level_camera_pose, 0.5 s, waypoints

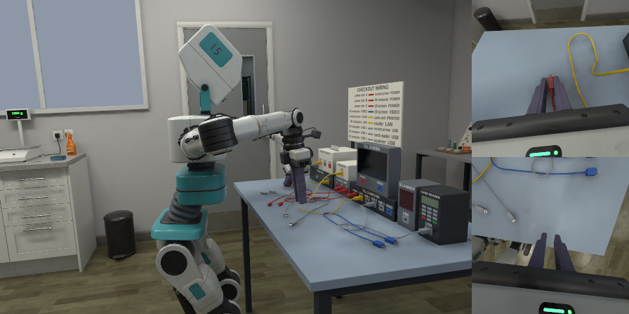R 194 300 1009, 11 99 2, 21 0 -98, 18. L 263 427 1735, -24 71 66, 94 0 35, 16. Base. Camera 444, -1 15 99, 100 5 0
R549575502511599502521500402018 L566607684476571566594500535016 B500500500

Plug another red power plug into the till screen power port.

L566602683477571567594500533000
